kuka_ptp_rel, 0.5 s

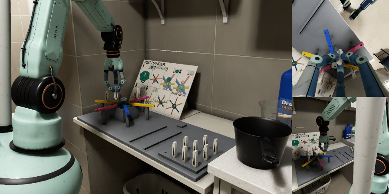R joints -21 5 116 -5 51 -84, 357 136 195, 0 -1 -100, -30 95 -1, 7, tips 0 -13 145, 8 4 144, -11 6 145. Torso joints 257. Base. Camera -288 -783 479, 65 71 -28, 73 -68 -2

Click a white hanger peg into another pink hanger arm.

PTP_REL {A1 -6.87, A2 3.81, A3 -0.33, A4 -1.85, A5 -3.08, A6 -1.12}
GRIP(0.0)
SET_thumb({thumb_x 0.0, thumb_y -1.9, thumb_z 0.8})
SET_index({index_x 4.9, index_y 2.6, index_z 3.3})
SET_middle({middle_x -4.6, middle_y 1.2, middle_z 2.1})
